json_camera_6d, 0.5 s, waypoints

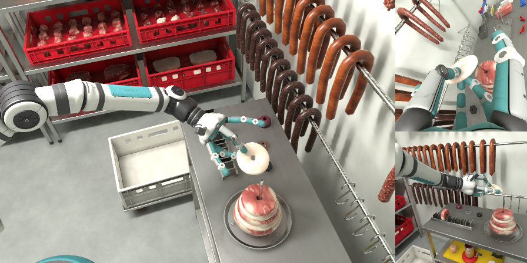R 126 56 1079, 79 59 -14, -10 36 93, 8, tips 0 -13 146, 89 -29 145, 6 10 147, -7 10 146, -93 -30 144. Base. Camera 1163, -6 -64 -77
{"arm": {"position": [0.126, 0.056, 1.079], "rotation": [-0.600, 0.723, -0.344, -0.099, 0.359, 0.928], "gripper": 0.008, "thumb": [0.000, -0.013, 0.146], "index": [0.089, -0.029, 0.145], "middle": [0.006, 0.010, 0.147], "ring": [-0.007, 0.010, 0.146], "little": [-0.093, -0.030, 0.144]}, "base": [0.000, 0.000, 0.000]}

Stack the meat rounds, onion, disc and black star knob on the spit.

{"arm": {"position": [0.153, 0.100, 1.064], "rotation": [-0.592, 0.645, -0.484, -0.019, 0.589, 0.808], "gripper": 0.007, "thumb": [0.000, 0.013, 0.128], "index": [0.089, -0.029, 0.145], "middle": [-0.004, -0.012, 0.131], "ring": [0.005, -0.008, 0.131], "little": [-0.089, -0.029, 0.146]}, "base": [0.000, 0.000, -0.001]}
